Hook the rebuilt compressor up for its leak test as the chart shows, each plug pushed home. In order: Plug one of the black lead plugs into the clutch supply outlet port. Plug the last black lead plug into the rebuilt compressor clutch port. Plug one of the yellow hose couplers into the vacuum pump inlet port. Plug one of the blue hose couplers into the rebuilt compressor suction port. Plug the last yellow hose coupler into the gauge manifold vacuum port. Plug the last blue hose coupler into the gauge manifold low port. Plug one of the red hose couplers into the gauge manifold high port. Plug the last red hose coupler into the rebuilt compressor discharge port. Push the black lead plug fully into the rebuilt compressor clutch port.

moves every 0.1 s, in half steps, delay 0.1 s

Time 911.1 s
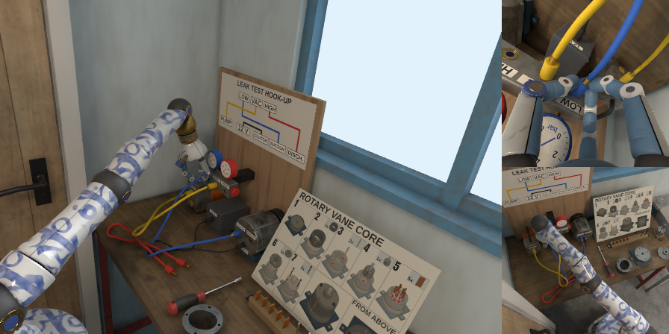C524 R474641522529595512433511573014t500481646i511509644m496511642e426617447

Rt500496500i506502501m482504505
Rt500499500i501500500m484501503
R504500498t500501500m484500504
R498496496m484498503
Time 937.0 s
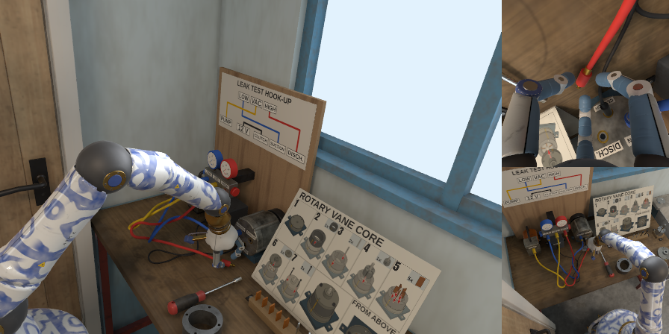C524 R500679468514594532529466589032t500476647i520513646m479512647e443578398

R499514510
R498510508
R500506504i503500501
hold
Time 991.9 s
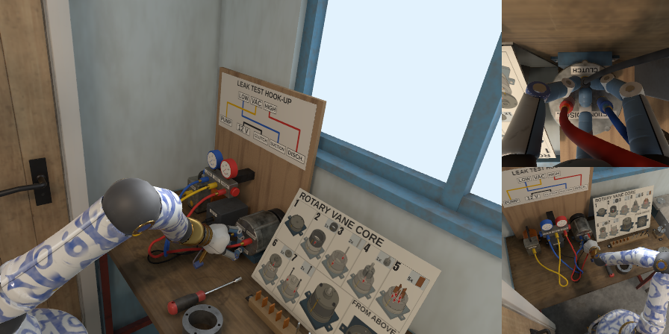C524 R510674478566553553466458584007t500486646i512507645m495503640e459588384

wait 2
R504502502t500508496i492492495m505498497
R502502502t500501500i499500500m501500500
R500502500t500499500i501500500m499500500
Rt500498500i501500500m498501500
R500500500t500498499i502500499m498501500
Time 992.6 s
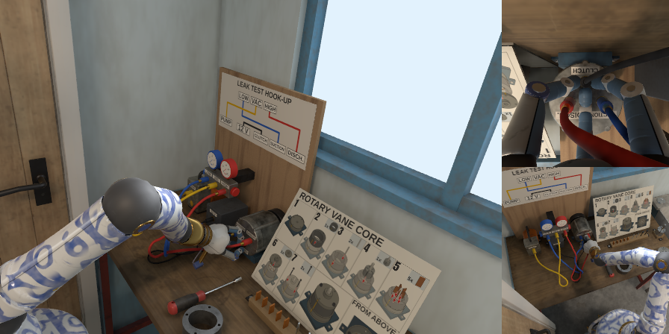C524 R510674478566553553466458584010t500484646i514509646m495503641e459588384

R498500498m498501500
Rt500499500
Ri501500500
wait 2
R496496496t500494500i505503501m492505503
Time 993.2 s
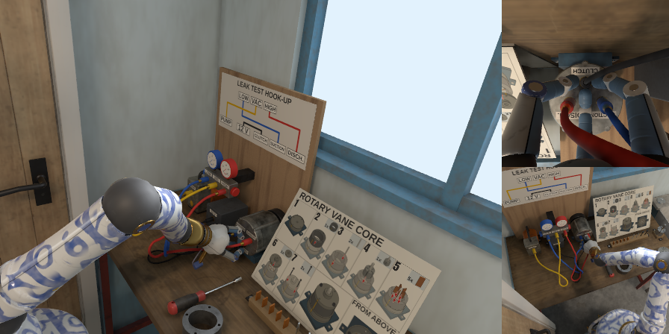C524 R509674478566553553466458584014t500482646i516509645m493504641e459588384

R492494492t500487500i511506501m484509504
R487492491t500487500i511506501m483510504
R485490487t500491501i508505501m487507504
R483486483m492504502e487484485
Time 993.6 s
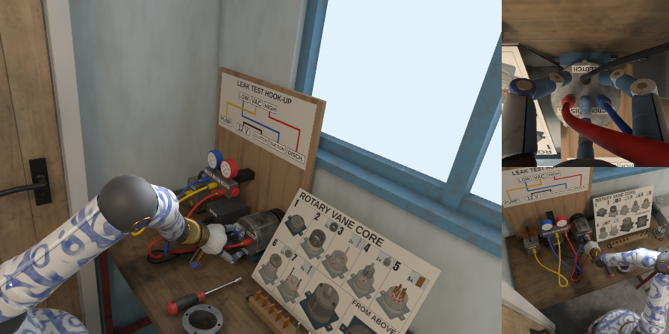C524 R508673476566553553466458584038t500471646i524514646m480512644e458586383

R483482479m496502501e485482481
R489478475
R492474470i501500500m499501500
R494464472
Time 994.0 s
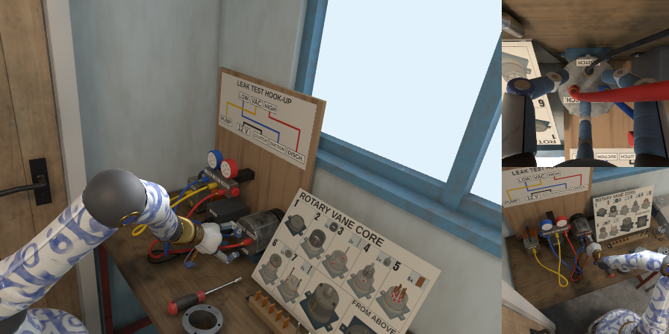C524 R504669471566553553466458584049t500467647i528516647m472516646e454582379

R493456474
R489450479
R483444481e435458484
R477440481
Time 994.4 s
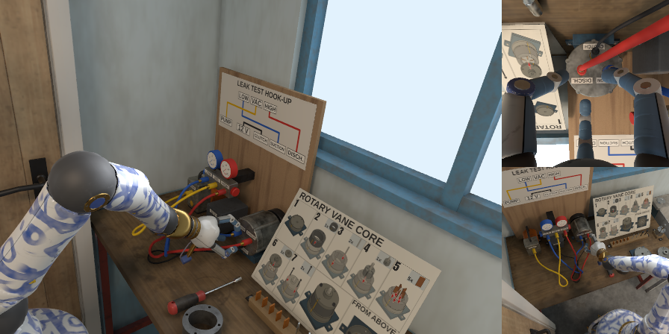C524 R502661466566553553466458584050t500467647i529516647m472516646e443574375

R471440480
R467444480
R467452480
R473462484
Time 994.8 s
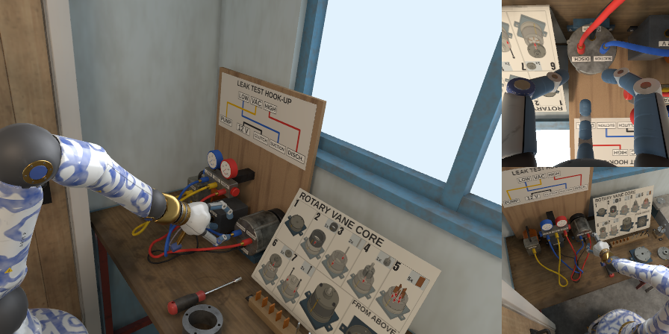C524 R496648462566553553466458584050t500467647i529516647m472516646e423564373

R481474489500498500500
R492488494
hold
hold
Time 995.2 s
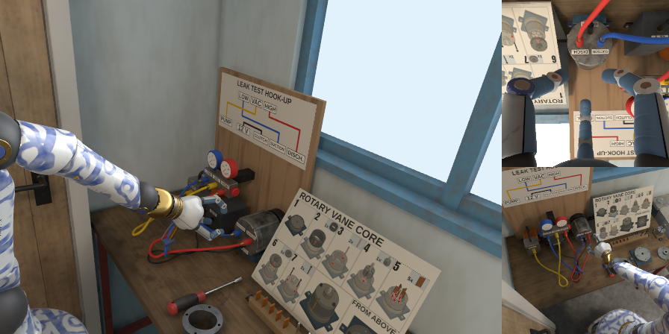C524 R492642459566553553466458584050t500467647i529516647m472516646e408560376

hold
hold
hold
hold
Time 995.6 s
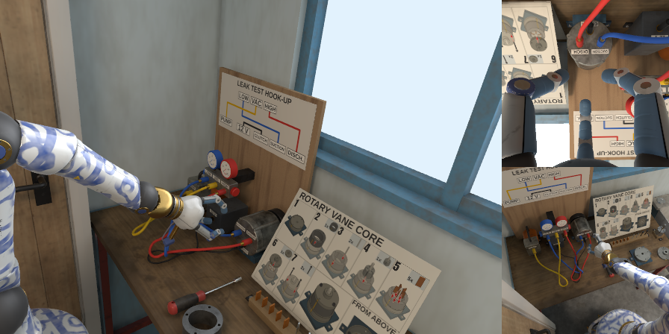C524 R492642459566553553466458584050t500467647i529516647m472516646e408560376

hold
hold
hold
hold
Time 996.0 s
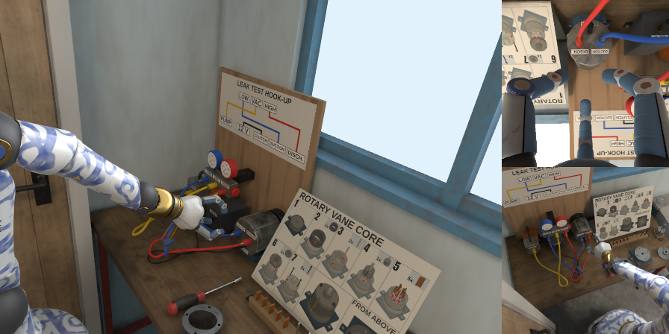C524 R492642459566553553466458584050t500467647i529516647m472516646e408560376

done
